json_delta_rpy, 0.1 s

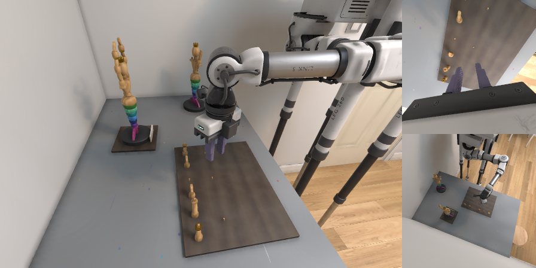R 596 327 152, 0 -1 -100, -79 -61 1, 31. Base. Camera 679 697 495, -9 -79 -60, -100 9 3

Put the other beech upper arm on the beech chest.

{"arm": {"position": {"x": 6.1, "y": 8.1, "z": -6.1}, "rotation": {"roll": 0.1, "pitch": -0.4, "yaw": 9.9}}}
